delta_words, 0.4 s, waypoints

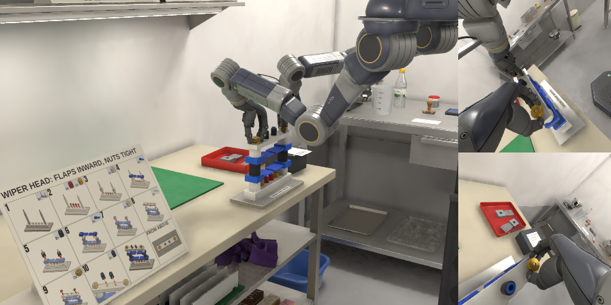R 178 422 1765, -1 100 0, 7 0 100, 26, tips 13 26 124, 23 66 126, 5 66 125, -10 43 56, -22 42 51. L 79 422 1616, 0 100 0, -67 0 -74, 26, tips 16 -26 125, 25 -66 126, 7 -67 125, -10 -42 56, -22 -42 51. Base. Camera 1509, 0 28 96, 100 0 0

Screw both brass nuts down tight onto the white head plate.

R right 0 ccw 50 tipright 1 open 6t499496500i500504500m500502500r500499500l500500500 L right 1 ccw 50 open 9t500503500i499494499m500496500r500501504l501503504
